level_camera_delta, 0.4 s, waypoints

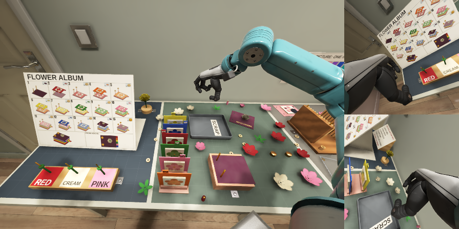R 131 275 411, 0 100 0, -58 0 81, 26, tips 16 19 107, 16 76 108, 6 44 74. L -460 271 116, 0 100 0, 23 0 -97, 27, tips 16 -18 107, 16 -76 107, 6 -43 74. Base. Head -26 42. Camera 454, 0 67 74, 100 0 0

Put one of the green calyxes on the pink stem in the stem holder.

R545537550500533500494t500501500i500498500m500501500 L500500500500500500501t501500500i500500500m500500500 B500500500
